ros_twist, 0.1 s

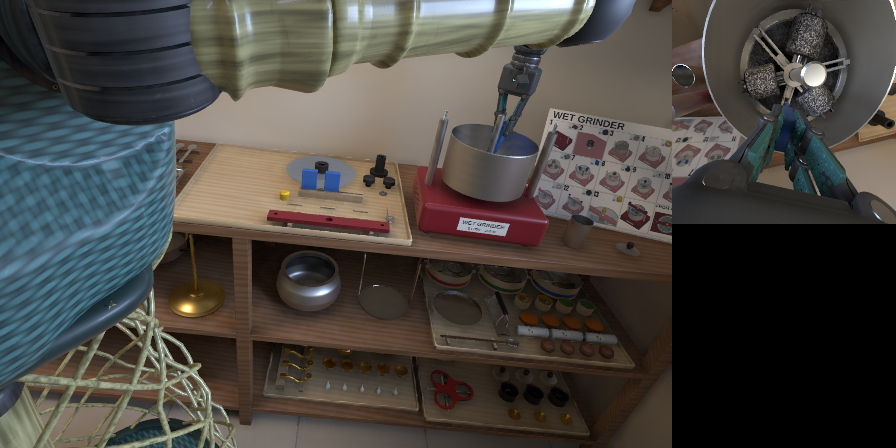R 986 -278 252, -1 0 -100, -6 100 0, 13. Base. Camera -118 -574 581, 69 49 -54, 63 -77 10

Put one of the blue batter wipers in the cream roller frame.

twist: {linear: {x: -0.001, y: -0.003, z: -0.005}, angular: {x: 0.00, y: 0.00, z: 0.00}}
gripper: {position: 0.000}
cmd_vel: {linear: {x: 0.000, y: 0.000}, angular: {z: 0.00}}
